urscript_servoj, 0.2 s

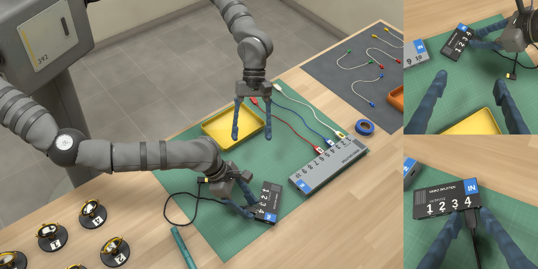R joints 72 4 -77 46 -148 62 18, 811 -10 23, 60 14 -79, 23 -97 0, 34. L joints 98 35 -106 73 -80 56 -40, 720 140 145, 32 -48 -82, -81 -58 2, 84. Camera 958 -537 1013, -32 54 -78, 84 54 2
servoj([1.2564, 0.0744, -1.3446, 0.8019, -2.5786, 1.0753, 0.3151]) # right
rq_move(184) # right
servoj([1.7052, 0.6108, -1.8533, 1.2675, -1.3999, 0.9857, -0.6946]) # left
rq_move(81) # left

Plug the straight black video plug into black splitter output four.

servoj([1.2570, 0.0748, -1.3450, 0.8035, -2.5797, 1.0765, 0.3168]) # right
rq_move(169) # right
